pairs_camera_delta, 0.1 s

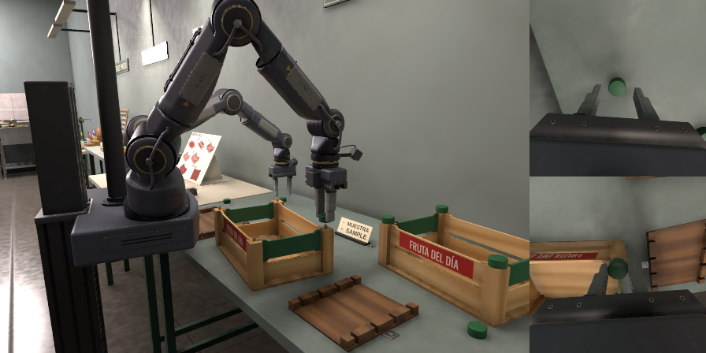R 149 94 927, 3 98 19, 44 16 -88, 31. L 78 70 1622, 3 98 19, -90 11 -43, 52. Base. Camera 433, -3 -98 -20

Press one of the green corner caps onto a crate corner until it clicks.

R: position x=+0 y=+0 z=+0 grip=-31 | L: position x=+0 y=+1 z=+3 rotation rx=+0.2 ry=+0.0 rz=-0.2 | base forward=+0 left=+0 turn_left=+0.0
